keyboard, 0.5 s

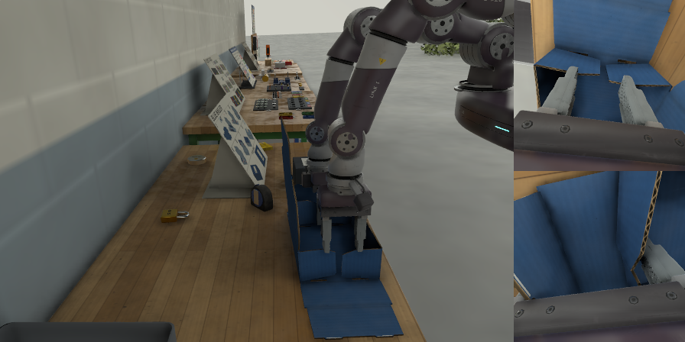R 150 486 985, -1 99 -12, 1 -12 -99, 94. L 157 422 713, 0 100 -1, -100 0 0, 55. Base. Camera 505, -1 34 94, 100 4 0

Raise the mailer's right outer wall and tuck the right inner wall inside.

R> d1 r17 s5 k6 L> w2
